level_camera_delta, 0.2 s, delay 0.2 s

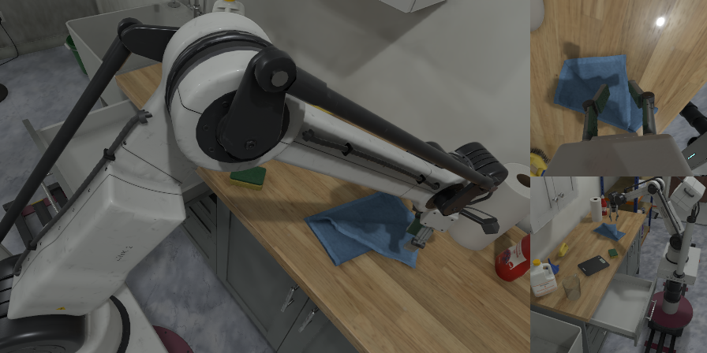R 424 636 386, 0 100 0, -40 0 -92, 38. Base. Camera 1633, 9 76 65, 99 -11 0

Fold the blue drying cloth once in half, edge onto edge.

R506561489500507500501
